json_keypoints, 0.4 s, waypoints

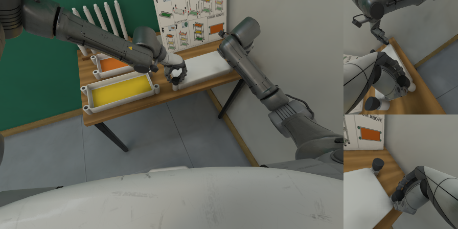R 679 -384 68, 0 1 -100, 68 -73 -1, 28, tips 15 28 134, 26 73 136, 6 72 135, -10 45 63. L 586 -71 68, 0 -1 -100, -22 98 -1, 28, tips 15 -29 134, 26 -73 136, 6 -72 135, -10 -45 63. Base. Head -6 61. Camera 120 -8 588, 47 -5 -88, -10 -100 0
{"right": {"points": [679.0, -385.0, 187.9, 662.3, -366.8, 68.1, 694.9, -402.0, 67.8], "thumb": [14.9, 28.2, 134.4], "index": [26.2, 72.8, 135.9], "middle": [6.1, 72.0, 135.4], "ring": [-10.5, 44.6, 62.6]}, "left": {"points": [586.3, -70.0, 188.4, 580.8, -47.3, 68.3, 591.5, -94.1, 68.5], "thumb": [15.0, -28.5, 133.7], "index": [25.9, -73.3, 135.7], "middle": [6.4, -72.1, 135.2], "ring": [-10.5, -44.5, 62.7]}, "base": [0.0, 0.0, 0.000], "head": [-0.099, 1.070]}

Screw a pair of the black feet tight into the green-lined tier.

{"right": {"points": [680.1, -384.6, 187.4, 661.4, -365.1, 67.5, 697.3, -403.9, 67.3], "thumb": [14.7, 25.2, 134.3], "index": [25.8, 76.6, 135.6], "middle": [6.1, 75.5, 135.0], "ring": [-10.5, 44.6, 63.2]}, "left": {"points": [586.4, -70.2, 188.3, 580.0, -44.2, 68.3, 591.9, -96.7, 68.3], "thumb": [14.9, -25.0, 133.6], "index": [25.8, -77.4, 135.6], "middle": [6.4, -76.3, 135.0], "ring": [-10.4, -44.5, 62.6]}}
